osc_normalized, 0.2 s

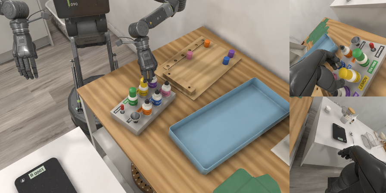R 519 -221 317, 0 0 -100, 100 0 0, 96, tips 15 -12 123, 21 106 124, 4 106 125, -13 107 122, -28 104 102. L 536 237 168, 0 0 -100, -98 -19 0, 33, tips 13 -21 124, 26 -69 124, 5 -68 124, -10 -42 57, -22 -42 52. Base. Camera 1396 43 1081, -62 14 -77, 22 98 0

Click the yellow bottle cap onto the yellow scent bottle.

[-0.001, -0.003, 0.000, 0.000, 0.000, 0.000, -1.00, 0.000, 0.000, 0.000, 0.000, 0.000, 0.000, 0.000, 0.000, 0.000, 0.000, 0.000, 0.000, 0.000, 0.000, 0.000, -0.145, 0.200, 0.082, 0.001, -0.001, 0.031, -0.02, 0.003, 0.011, 0.003, -0.009, -0.021, 0.003, 0.003, -0.015, 0.002, 0.000, 0.001, 0.019, 0.003, 0.006, 0.016, 0.000, 0.000, 0.000]
